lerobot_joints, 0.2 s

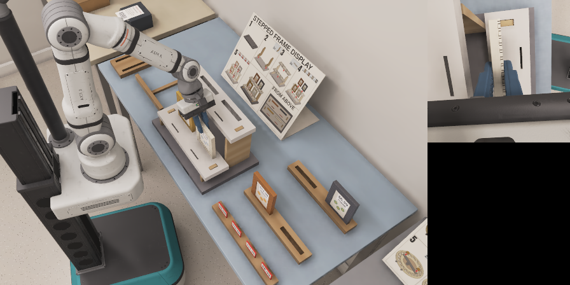R joints -6 -1 137 -28 40 102, 403 -29 190, 15 -28 -95, -96 -28 -7, 14. Torso joints 510. Base. Camera 205 -872 1252, 16 58 -80, 96 -27 0
{"j1.pos": -6.4, "j2.pos": -1.4, "j3.pos": 137.5, "j4.pos": -27.5, "j5.pos": 40.3, "j6.pos": 101.5, "grip.pos": 13, "t1.pos": 510.4, "forward.pos": 0.0, "left.pos": 0.0, "turn_left.pos": 0.0}

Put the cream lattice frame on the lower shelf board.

{"j1.pos": -7.7, "j2.pos": 0.6, "j3.pos": 136.0, "j4.pos": -28.9, "j5.pos": 42.5, "j6.pos": 103.2, "grip.pos": 0, "t1.pos": 510.5, "forward.pos": -0.1, "left.pos": 0.0, "turn_left.pos": 0.0}
